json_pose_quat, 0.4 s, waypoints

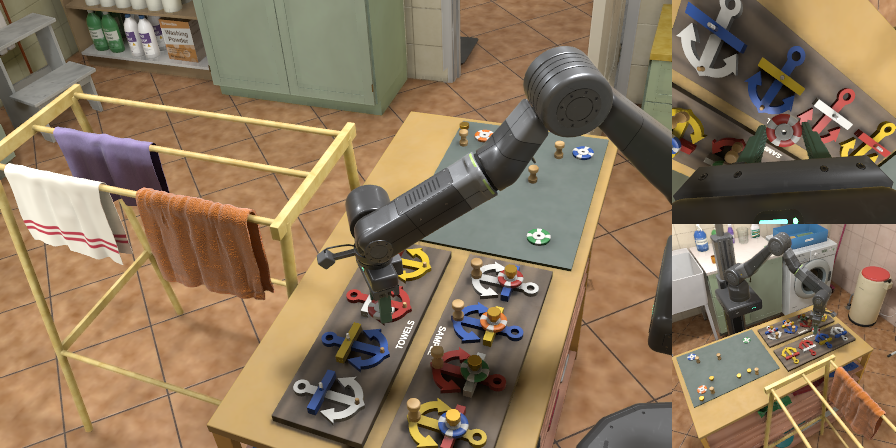R 631 265 106, 0 -1 -100, 65 -76 0, 49. Base. Camera 199 1127 1109, 39 -67 -64, -90 -41 -12
{"arm": {"position": [0.631, 0.265, 0.106], "rotation": [0.002, 0.938, 0.348, -0.002], "gripper": 0.049}, "base": [0.000, 0.000, 0.000]}

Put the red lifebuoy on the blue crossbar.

{"arm": {"position": [0.674, 0.403, 0.100], "rotation": [0.001, 0.940, 0.342, 0.001], "gripper": 0.045}}
